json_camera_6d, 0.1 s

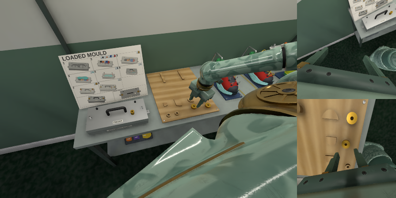R 254 15 652, -1 61 79, 52 68 -52, 46. L -449 130 141, -15 8 98, 89 45 10, 110. Base. Head -37 52. Camera 590, 0 -62 -79
{"right": {"position": [0.254, 0.015, 0.652], "rotation": [0.853, -0.410, 0.323, 0.521, 0.678, -0.518], "gripper": 0.046}, "left": {"position": [-0.449, 0.130, 0.141], "rotation": [0.440, -0.887, 0.142, 0.885, 0.455, 0.100], "gripper": 0.110}, "base": [0.000, 0.000, 0.000], "head": [-0.642, 0.907]}

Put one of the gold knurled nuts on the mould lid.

{"right": {"position": [0.256, 0.021, 0.660], "rotation": [0.851, -0.416, 0.321, 0.525, 0.672, -0.523], "gripper": 0.046}, "left": {"position": [-0.449, 0.130, 0.141], "rotation": [0.439, -0.887, 0.142, 0.885, 0.455, 0.100], "gripper": 0.110}, "base": [0.000, 0.000, 0.000], "head": [-0.641, 0.907]}
